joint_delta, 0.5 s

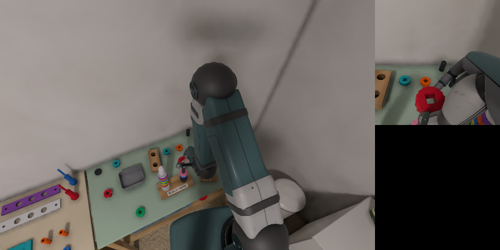R joints -15 47 144 -55 39, 433 132 236, 11 42 -90, 96 -27 0, 25, tips 15 19 124, 15 74 125, 6 44 63. Torso joints 827. Base. Camera 15 164 1033, 62 -8 -78, -12 -99 0

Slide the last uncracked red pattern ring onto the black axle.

R503575474440525485t500511498i501489498m500500500 B500500500
